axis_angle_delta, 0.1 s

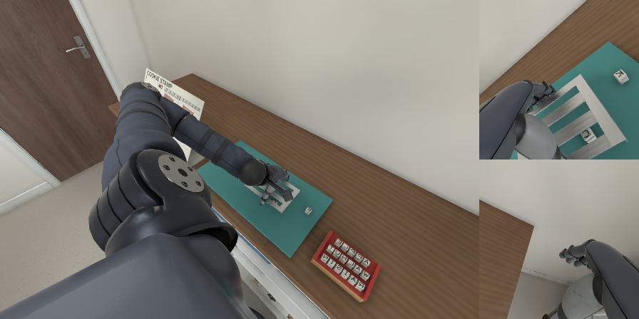R 486 -199 471, 0 0 -100, 100 0 0, 96, tips 15 -12 123, 21 106 124, 4 106 125, -13 107 122, -28 104 102. L 399 342 70, 5 1 -100, -96 -26 -5, 96, tips 15 17 121, 21 -111 121, 4 -107 125, -13 -108 121, -27 -99 105. Base. Head 59 47. Camera 92 68 651, 35 58 -73, 85 -52 0

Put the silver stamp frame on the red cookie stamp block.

right position: 0.0 0.0 0.0
left position: 0.7 -4.3 0.4; rotation: 0.11 0.88 -0.45 0.1; thumb: -0.2 -0.9 0.3; index: 0.1 0.4 0.2; middle: 0.0 0.2 0.1; ring: 0.0 0.4 0.1; little: -0.1 -0.3 -0.2
base: 0.0 0.0 0.0
head: -0.1 0.0
